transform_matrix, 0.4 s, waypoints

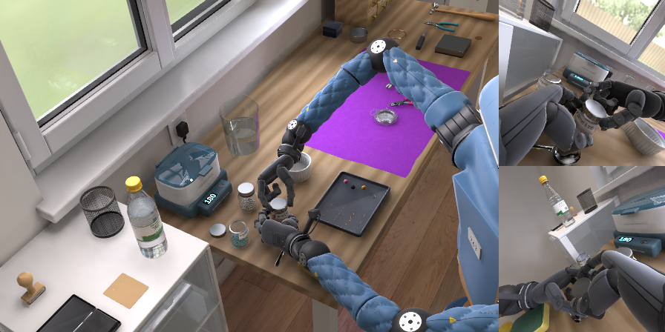R 550 -344 819, 0 90 -44, 99 -5 -10, 23, tips 16 20 123, 26 74 125, 6 46 62, -14 43 57. L 554 -339 780, -31 -84 -44, -94 34 0, 43, tips 14 -17 123, 26 -76 125, 6 -77 125, -14 -43 57. Camera 735 633 1847, -9 -74 -66, -97 21 -10
right matrix: 0.113 0.994 0.002 0.550 0.434 -0.052 0.899 -0.344 0.894 -0.101 -0.437 0.819; gripper: 0.023; thumb: 0.016 0.020 0.123; index: 0.026 0.074 0.125; middle: 0.006 0.046 0.062; ring: -0.014 0.043 0.057
left matrix: -0.149 -0.940 -0.308 0.554 -0.412 0.342 -0.845 -0.339 0.899 0.001 -0.438 0.780; gripper: 0.043; thumb: 0.014 -0.017 0.123; index: 0.026 -0.076 0.125; middle: 0.006 -0.077 0.125; ring: -0.014 -0.043 0.057

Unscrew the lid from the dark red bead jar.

right matrix: 0.146 0.987 0.073 0.552 0.504 -0.137 0.853 -0.351 0.851 -0.087 -0.517 0.839; gripper: 0.040; thumb: 0.017 0.009 0.123; index: 0.027 0.085 0.125; middle: 0.006 0.044 0.071; ring: -0.013 0.041 0.064
left matrix: -0.154 -0.939 -0.308 0.554 -0.411 0.344 -0.844 -0.338 0.899 -0.003 -0.439 0.779; gripper: 0.028; thumb: 0.023 -0.072 0.096; index: 0.025 -0.047 0.116; middle: 0.005 -0.049 0.115; ring: -0.013 -0.043 0.057
